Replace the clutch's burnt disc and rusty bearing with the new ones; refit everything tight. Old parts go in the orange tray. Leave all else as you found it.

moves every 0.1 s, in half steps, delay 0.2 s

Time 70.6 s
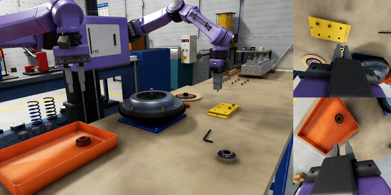C516 R446538406501600500594499535022e363498416 L579565479499600501436500423012e542476546

L524566492
L511534494
hold
hold
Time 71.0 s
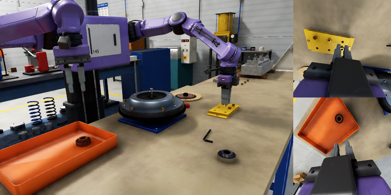C516 R446538406501600500594500535022e364498416 L584578478500600501436500423012e542487541

hold
hold
L500510500
L500522500
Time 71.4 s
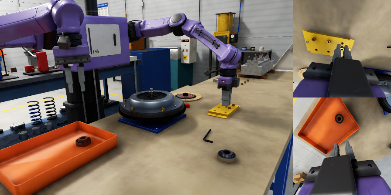C516 R446538406501600500594500535022e364498416 L585579477500600501436500423012e542489540

L500530500
L500530500
L500526500
L500522500
